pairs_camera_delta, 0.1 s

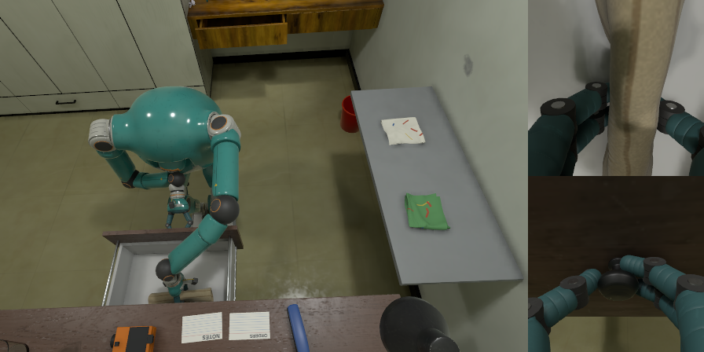R -358 243 1256, 9 98 -17, -100 9 1, 20, tips 0 -21 144, 12 12 146, -12 22 146. L -324 472 1187, 3 66 75, 3 75 -66, 13, tips 0 32 145, 12 2 146, -12 1 146. Base. Camera 1840, -5 -53 -85

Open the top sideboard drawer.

R: position x=+0 y=-4 z=+2 rotation rx=+0.0 ry=-0.1 rz=+0.1 grip=-15 thumb thumb_x=+0 thumb_y=+25 thumb_z=-13 index index_x=+0 index_y=-18 index_z=-9 middle middle_x=+0 middle_y=-23 middle_z=-10 | L: position x=+0 y=-1 z=+1 rotation rx=+0.1 ry=+0.0 rz=+0.0 grip=-13 thumb thumb_x=+0 thumb_y=-8 thumb_z=-1 index index_x=+0 index_y=+6 index_z=-3 middle middle_x=+0 middle_y=+7 middle_z=-3
